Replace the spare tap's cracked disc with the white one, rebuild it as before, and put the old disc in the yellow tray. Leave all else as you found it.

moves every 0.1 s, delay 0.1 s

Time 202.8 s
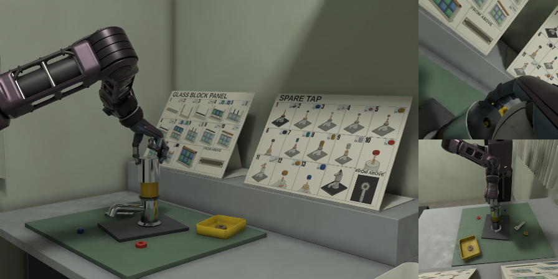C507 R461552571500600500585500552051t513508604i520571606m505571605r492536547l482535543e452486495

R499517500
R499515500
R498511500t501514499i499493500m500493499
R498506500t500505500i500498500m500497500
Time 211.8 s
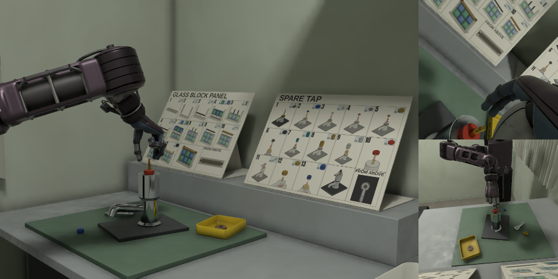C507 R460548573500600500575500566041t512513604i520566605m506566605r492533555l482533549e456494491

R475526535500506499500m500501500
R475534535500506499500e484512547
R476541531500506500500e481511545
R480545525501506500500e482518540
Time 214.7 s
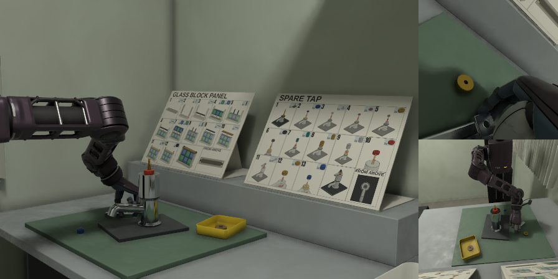C507 R443595597500600500586500551024t513521604i520556605m505558605r492533554l482533549e442520526

Rt502524492r500500498
Rt503525491i498486495r500500498l501500498
Rm500485494r500500498l501501498
Rt503527490i497486495r500500498
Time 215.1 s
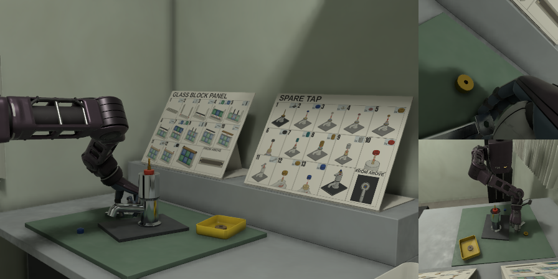C507 R443595597500600500586500551024t512521604i521555605m505558605r492533552l482533547e442520526

R498498500t503528490r500500498l500500498
R498495500t503528489i497486495r500501498l500500498
R499485499500497500500t503529489m500484494
R500475498500494500500i497485495m500484493r500501499l500501499
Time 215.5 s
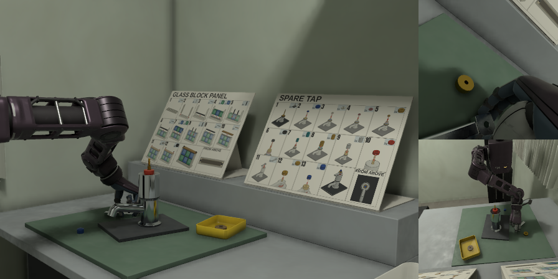C507 R443594597500600500586500551024t512521604i521555605m505558605r492533549l482534544e442520526

R502463497500490500500t503530488m500483493r500501499
R503455495500486500500e512467480
R505450491500483500500t504531487i497484494
R507451488499482500500t504532487m500482492r499501499
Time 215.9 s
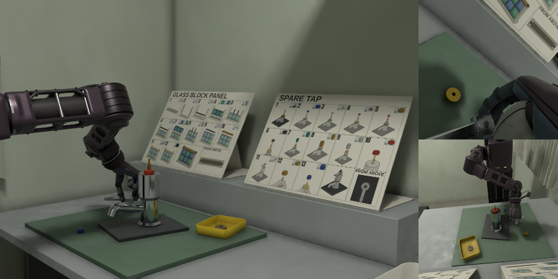C507 R444580596500600500578500562024t512521604i520555605m505558605r492535548l482535543e446510521

R510452485499482500500t504533486i497483494
R512454482500483500500e512474463
R514456478500483500500e511478461
R515459476500482500500e510483459
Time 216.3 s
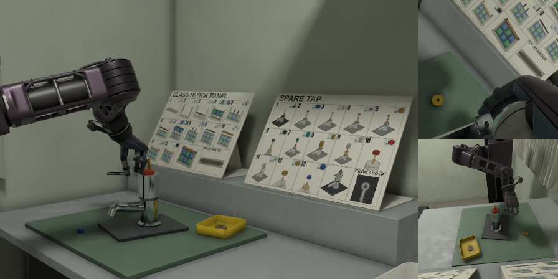C507 R448560589500600500560500580024t511521604i520555605m506558605r491535547l482535543e452498507

R518463473500482500500e509488458
R519468470500484500500
R518479471500488500500
R516491476499493500500
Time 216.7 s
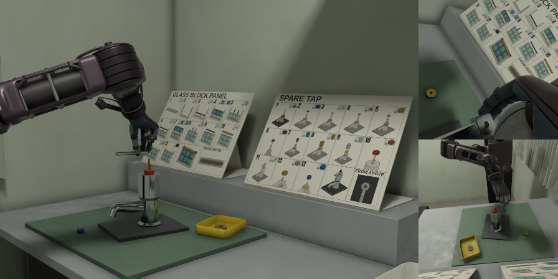C507 R456545578500600501539499592024t511521604i520555605m506558605r491536547l482535543e456493490

R510503485499497500500t506533486
R504510493
R500509498
hold
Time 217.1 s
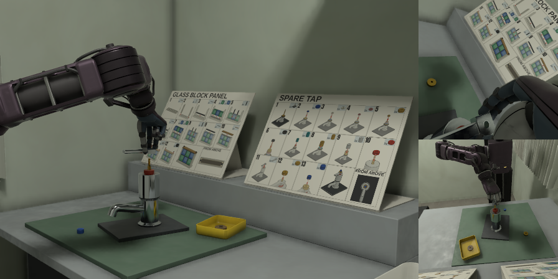C507 R461544571500600500532500595024t512521604i520555605m506558605r491536547l482535543e458495482

hold
hold
R498500501
R497501501
R497503501
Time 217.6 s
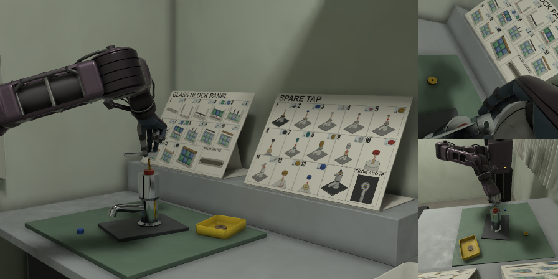C507 R461546571500600500533500595024t512521604i520555605m506558605r491536547l482535543e458496482

R498504500
R499505500
R499505500
R498505500
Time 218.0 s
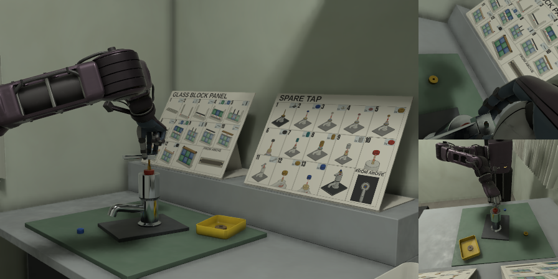C507 R461548571500600500533500595024t512521604i520555605m506558605r491536547l482535543e458496482

R498505500t506533486m498481491
R498506500
R498506500
R498506500
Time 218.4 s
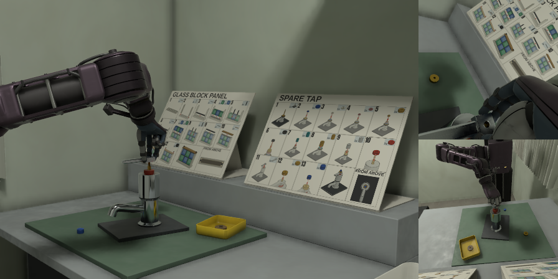C507 R461550571500600500533500595023t514521604i519555605m503556604r491536547l482535543e459497482

R499506500
R499506500
R498506500
R498506500t501533486m502484493
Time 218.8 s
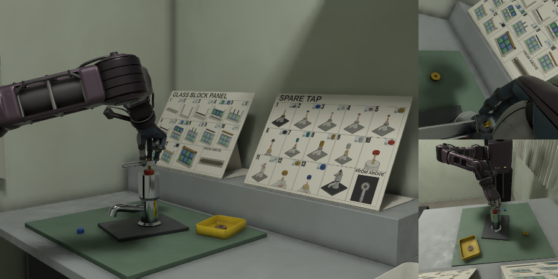C507 R461552571500600500533500595022t515521604i519555605m502556604r491536547l482535543e459499482

R498506501e500500501
R498506500e500500501
R498505500e500500500
R498506500
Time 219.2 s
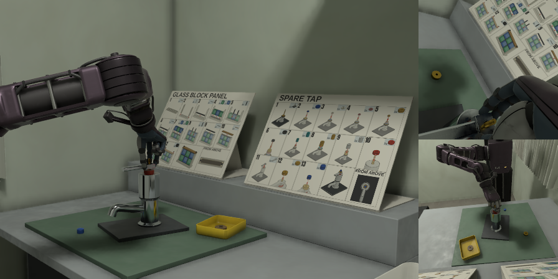C507 R461554571500600500533500595023t513521604i519555605m503556605r491536547l482535543e459499483

R498506500t502533486m501483492
R498506500
R498508501
R499509501
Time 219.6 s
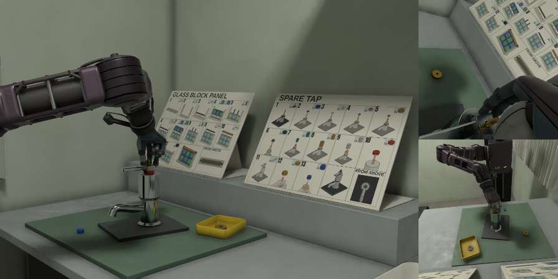C507 R461555571500600501533499595023t512521604i520555605m504557605r491536547l482535543e459499483

R499509500
hold
Rt504533485m500483493
hold
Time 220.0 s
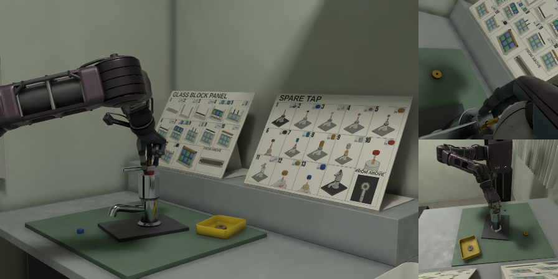C507 R461555571500600501533499595023t512521604i520555605m504557605r491536547l482535543e459500483

R499507501
R499503501
R499500501t502517495i499491497m501491497
R499499501t500501500i500499500m500499500
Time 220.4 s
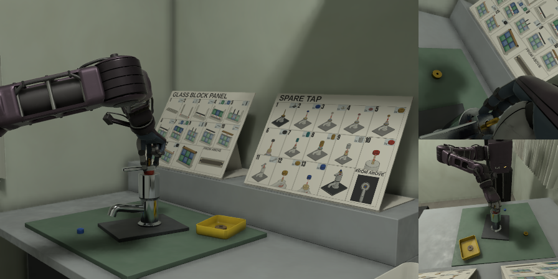C507 R460555571500600500533500595023t512521604i520555605m503557605r491536547l482535543e459500483

Rt500498500i500502500m500502500
Rt500497500i500504500m500504500
Rt500493500i500510500m500509500r500500501l500500501
Rt501493500i500510500m501510500r500498503l500499503
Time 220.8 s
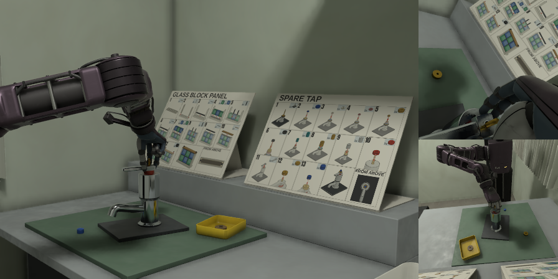C507 R461555571500600500533500595030t512518604i520558605m503561605r491535547l482535543e459499483

R499499500i500506500m502505500r500499505
R499498500t500499500i500501500m502500500r500499503l500499504
R499488500r500500502
R498479501t500504500i500497500m500496500r500500504l501499504
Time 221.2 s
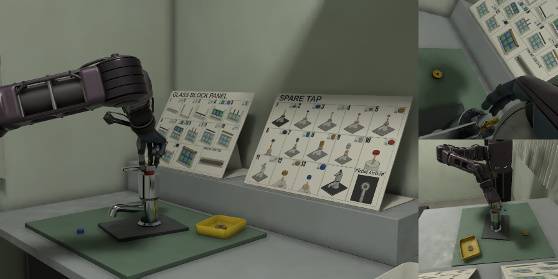C507 R461555571500600500532500595042t512512604i520566605m505567605r491534552l482534547e459499483

R494482509500505500500t501509499i500496499m500497499l501499502
R490492519500510500500t500503500i500498500m500497500
R487506529500514500500t501510499i499495499m500495499r501500500
R485516535500518500500t500498501i500500501m500499501r500500501e489497544
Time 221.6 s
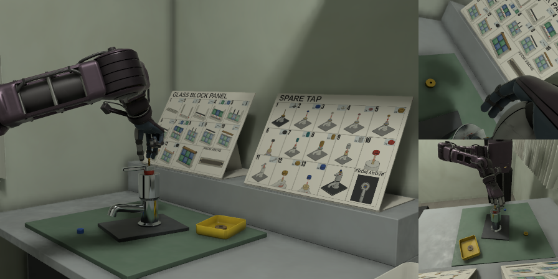C507 R458549576500600500541500591033t513518604i520563605m505563605r491534555l482533550e458496487

R484523536500519499500i500501500e486501548
R484524535500519499500l500500501
R485527534500520500500m500501500
R486529533501519500500
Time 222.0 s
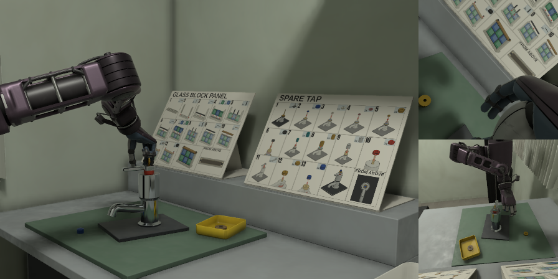C507 R452559591500600499564501577034t513517605i520563605m505562606r492534556l482533550e452497506

R485534533501512499500
R484538533500505499500
R485542531
R487544527e478534528
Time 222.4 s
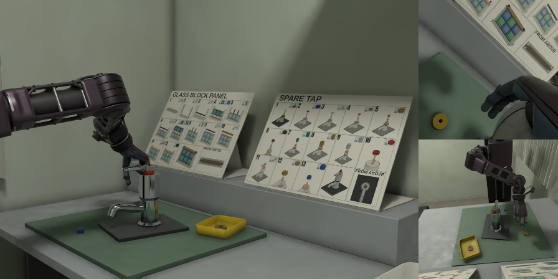C507 R446574605500600499575501566035t513516605i520563605m505563605r491534556l482533550e444507524

R492539518e483528520
R496530509e489521510
R498517502e496512503
R499506500e499504500
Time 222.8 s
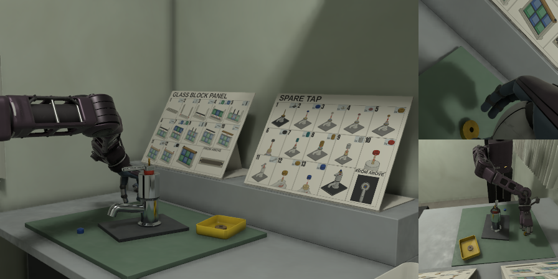C507 R444589611500600499575501566035t513516605i520563605m505563605r491534556l482533550e436519533

hold
hold
R499505500
R500510500
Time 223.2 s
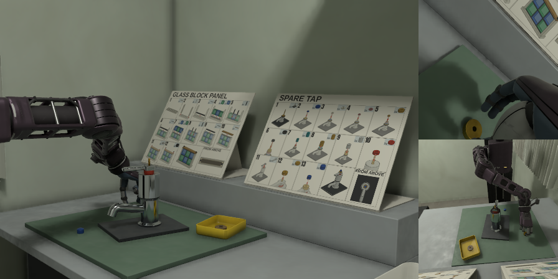C507 R444589612500600500575500566035t513516605i520563605m505563605r491534556l482533550e436520533

R500512500
R499511499t500506500i500496501m500495500
R499507499
R499504500t500506500i500495500m500495500
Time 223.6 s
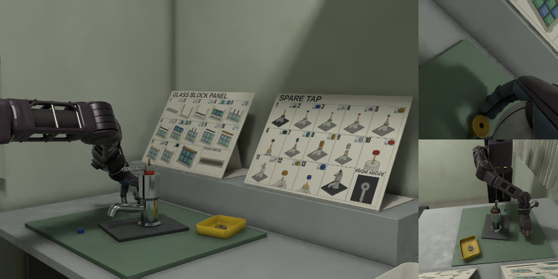C507 R444594611500600500575500566030t513519605i520561606m505561605r491534556l482533550e435523534

R499501500t500505500i500493500m500495500
Rt500505500i500493500m500495500
Rt500503500i500494500m500494500
Rt500505499i500497499m500498499r500500499l500500499
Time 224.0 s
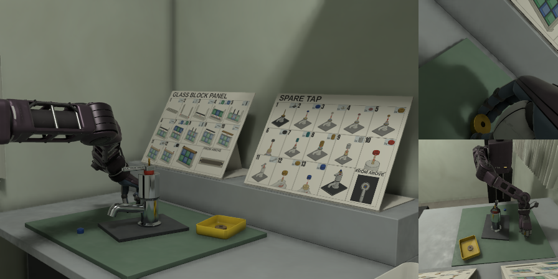C507 R444594612500600500575500566022t513522605i520556606m505556606r491534556l482533550e435524534

Rt501512496i499494497m500496497r500500497l500500498
R498499499t501518494i499492497m500494497l501500498
R499496500500499500500t502518494l501501498
R500485500501497500500i499491498m500493498r500500498l501501498
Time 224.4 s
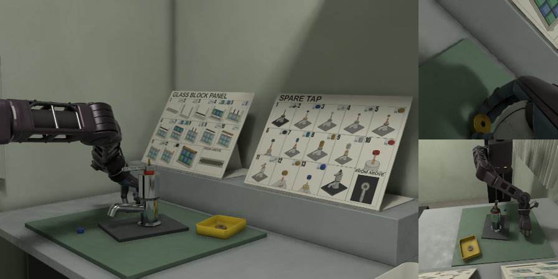C507 R444594611500600500575500566019t512524604i520556605m505555605r492534553l482533549e435524534

R500473498501495500500i498490497m499492497r500500498l501500498
R502461493500490500500t502513496i498491497m499493497r500500498l500500498
R503453489500486500500t501511497i498492498m500495498r500500498l500500498
R506450483500484500500t502512497m500495498r500500498l500500498
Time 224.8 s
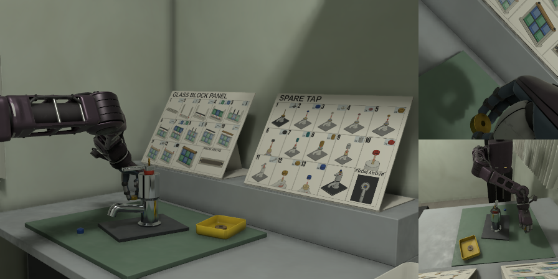C507 R445582610500600500567500574019t513524604i520556605m505554605r492534551l482533546e439518530

R508451478500483500500t502514496i499492498r500500498
R510453473500483500500t502516495i499491497m500494498r500501498l500501498e521470463
R512456470499483500500t502517495i499490497m500493498r500501498
R513460466499483500500
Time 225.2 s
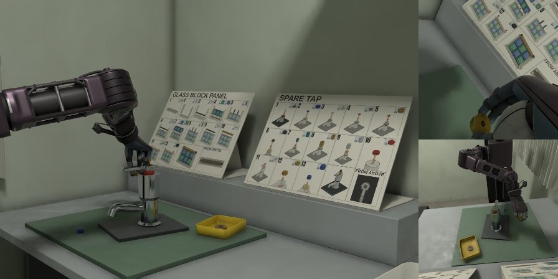C507 R449562600500600501548499588019t513524604i520555605m505554605r492534549l482534544e449505516

R515463463500483500500r500501499l500501499
R516467460500483500500
R517471458499484501500
R516478459499487501500e509497457
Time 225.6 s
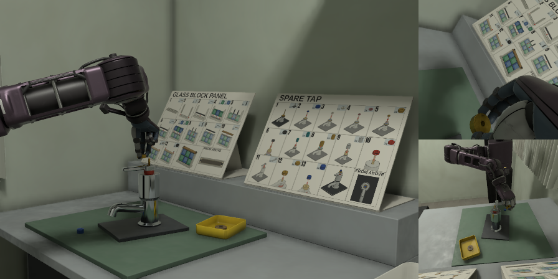C507 R455548585501600501525499597019t513524604i521555605m505554605r492535548l482535543e456499497

R514487464500491500500
R510498475
R505506486499499500500t501514496i498491498m500495498r500501499
R501507495t501512497i498493498m500496498
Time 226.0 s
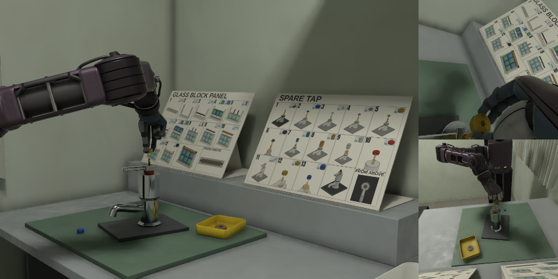C507 R461544572500600501515499599019t513524604i521555605m505554605r492535547l482535543e459499482

hold
hold
hold
R499500500
R499502500
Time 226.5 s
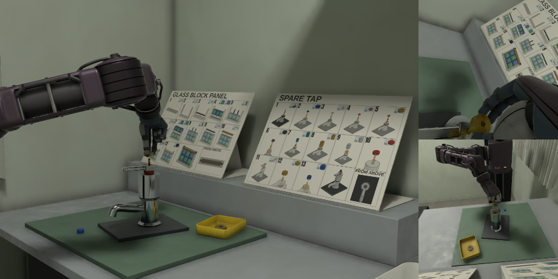C507 R461545571500600500515500599020t513523605i520555605m505554605r492536547l482535543e459500481

R499505500
R499508499
R498509500
R498509500
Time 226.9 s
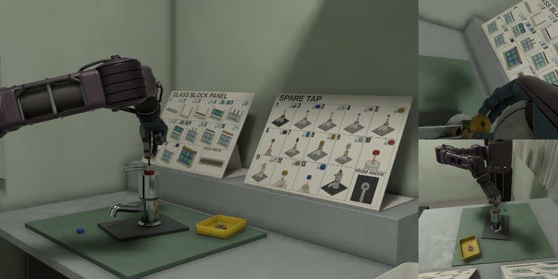C507 R462547571500600500515500599020t513523605i520555605m505554605r492536547l482535543e460501481

R498508500t502514496i499491498m500495498
R498505499t502512497i499492498
R498503500m500495499
R498501500
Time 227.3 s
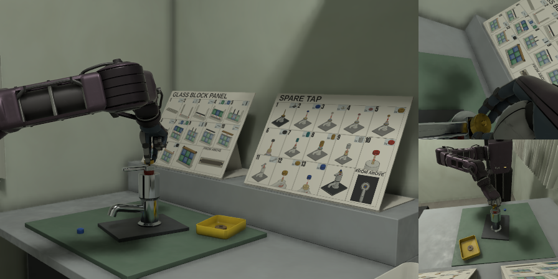C507 R462551571500600500515500599019t512524604i520556606m505555605r492536547l482535543e460502481

Rt502514496i499491497m500493498
Rt502516495i498490497
R498500500500503500500i498489497m500492497
R498500499500520500500
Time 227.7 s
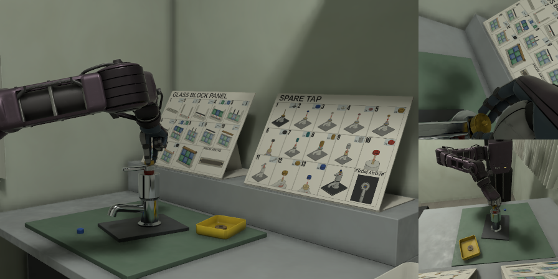C507 R462551571500600500515500599019t512524604i520556605m505555605r492536547l482535543e460502481

R498500499500538500500t503516495
R497500500500548500500e493481519
R498500501500551500500
R497500501500552500500e486477536
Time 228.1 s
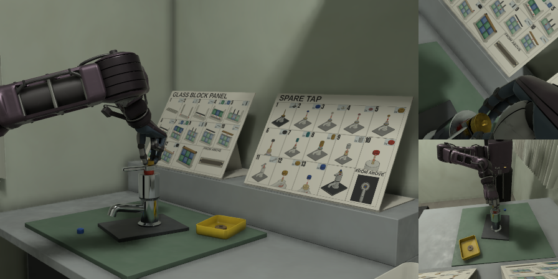C507 R461551571499600500564500577019t512525604i520556606m505555605r492536547l482535543e458498485

R497500501500550500500e477467542
R498499501499533499500
R499499500499514499500e490488514
hold
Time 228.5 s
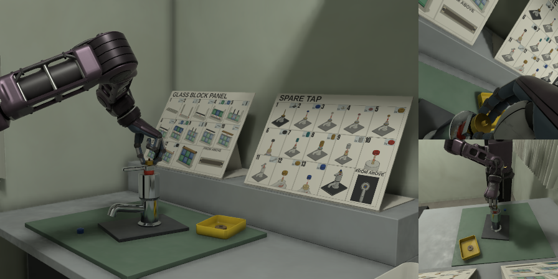C507 R461551571500600500595500531019t512524604i520556606m505555605r492536547l482535543e451488499

Rt504514496i499491497m500494498
Rt502509498i499494499m500497499
R498499501t500504499i500498499m500499499
R499499502t499499500i500501500m500501500e497495502
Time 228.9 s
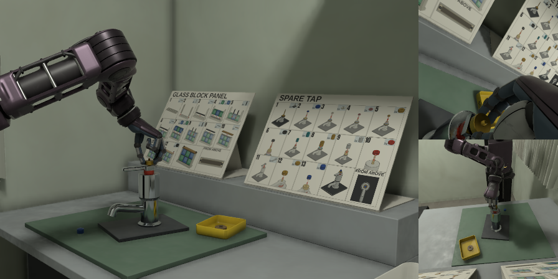C507 R461551571500600500595500530020t513523605i520556606m505555605r492536547l482535543e451486499

R503500507500497500500t500497500i500503500m500503500
R507501514500493499500t500496500i500505500m500505500
R510501516500491499500t501495499i500506500m500507500r500499501l500499501
R511501513500491500500t502499499m500505500r500498505l500498505
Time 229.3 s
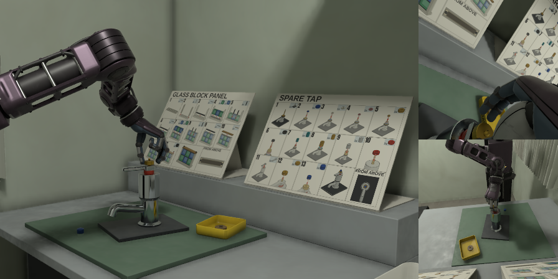C507 R463551574500600500593500536033t512514605i520560606m505559605r492536547l482535543e450486501

R513500507501492500500t501503499r500499504l500499503
R514500501501491500500t499506499r500498504l500499502
R511500495500491499500t497507500r500499504l501499502
R508500489500491499500t494507500r500499504l501499503
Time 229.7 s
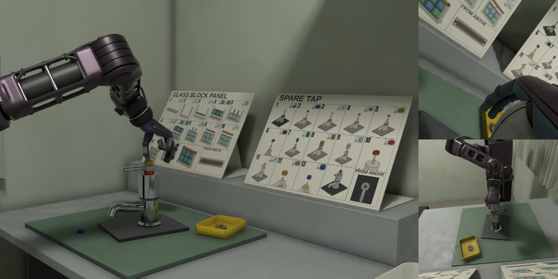C507 R468551577500600500588500548038t520513604i520563606m505563605r492534552l482533546e451489500

R503500486500491500500t490504500l501499502
R497500485500490500500t488499500l500500502
R490500489500490500500t491494501
R485500494500491500500t495491501e501497491
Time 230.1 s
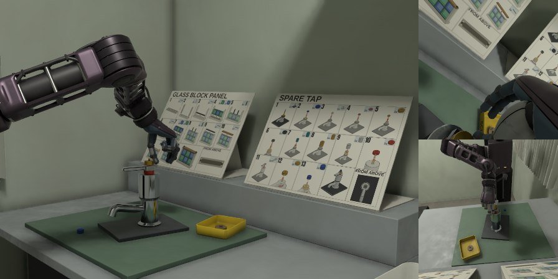C507 R469551572500600500581500558027t511524603i520563606m505563605r492533555l482532549e454489494

R484500501500491500500t498493501
R486500506500491500500t501494500
R489499509500491500500t503496500
R491499512500491500500t505498500
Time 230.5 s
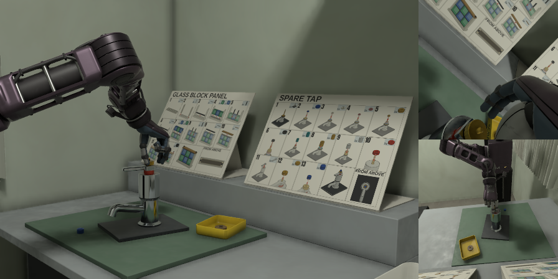C507 R464552573500600500573500568037t505514604i520563606m505563605r492533555l482532550e454489491

R496499514500491500500t507501501
R501499514500491500500t507504501
R506500512500491500500t506508500
R511500508500492500500t503510500
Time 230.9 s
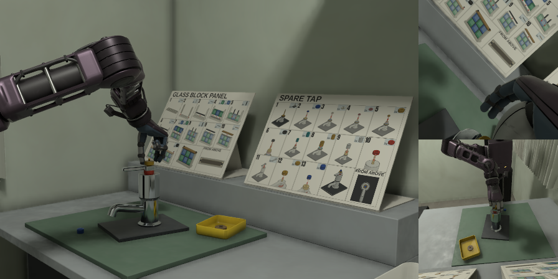C507 R462551578500600500563500578043t514508605i520563606m505563605r492533555l482532550e454490494

R513500501500492499500t500510499
R512500494500491499500t496508499
R508500489500491500500t493505499
R503500486500491500500t491500500
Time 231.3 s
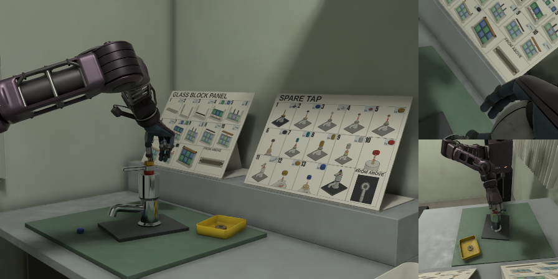C507 R467551579500600500553500585028t519523603i520563606m505563605r492533555l482532550e455492493

R496501486500491500500t492495501e502498485
R490500488500491500500t494491502e501497487
R485500493500491500500t498488502e502502492
R484500498500491500500t501488502e501501496
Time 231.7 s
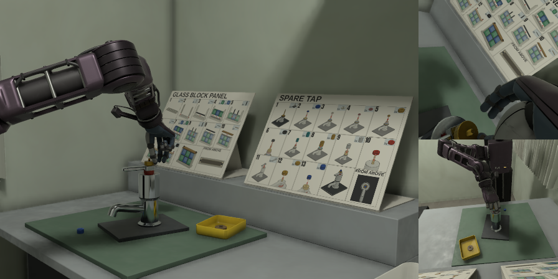C507 R466551574500600501542499591028t507523603i520563606m505563605r492533555l482532550e457492487

R484500504499491500500t505491501e500501502
R486500508499492500500t507496501
R490500512500492500500t507499500
R495500513501491500500t506503500
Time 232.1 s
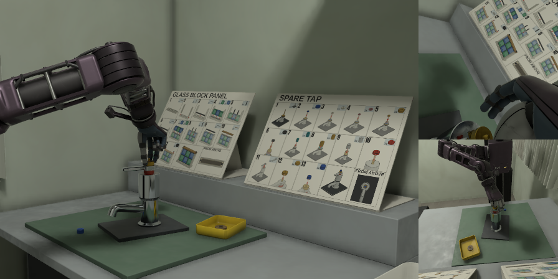C507 R460551575500600500530500595041t510509605i520563606m505563605r492533555l482532550e457493487

R501500513500491500500t504506500
R506500511500491500500t502508500
R510500506500491500500t499509500
R513500500500491500500t496508499
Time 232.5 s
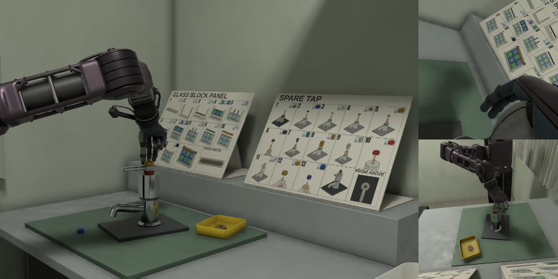C507 R460551580500600500517500599039t519512605i520563606m505563605r492533555l482532550e457496491

R512500493500491499500t493505499
R508500488500491499500t491500500
R502500485500491500500t491495501
R497500485500492500500t493490502
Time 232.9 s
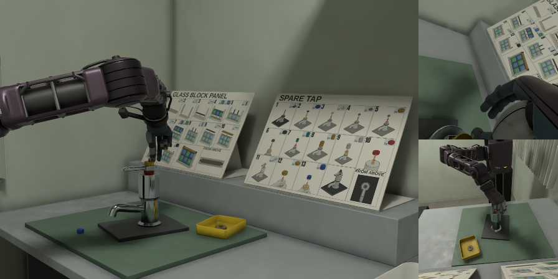C507 R465551578500600501504499600024t514527603i520563606m505563605r492533555l482532550e458500489

R494500490500494500500t497488502
Rt500488501
R497500499t503491501
Rt504494500
